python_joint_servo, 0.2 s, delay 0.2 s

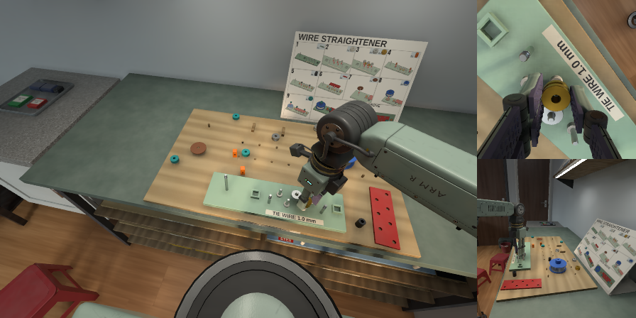R joints 90 104 -81 139 -74 85 -1, 521 -99 835, 0 1 -100, -76 65 0, 26. Torso joints 591. Base. Camera 231 16 1315, 62 13 -77, 21 -98 0
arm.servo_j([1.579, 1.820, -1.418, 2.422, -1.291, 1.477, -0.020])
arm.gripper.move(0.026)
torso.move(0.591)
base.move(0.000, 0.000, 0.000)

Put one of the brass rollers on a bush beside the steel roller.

arm.servo_j([1.573, 1.802, -1.472, 2.434, -1.344, 1.453, -0.010])
arm.gripper.move(0.023)
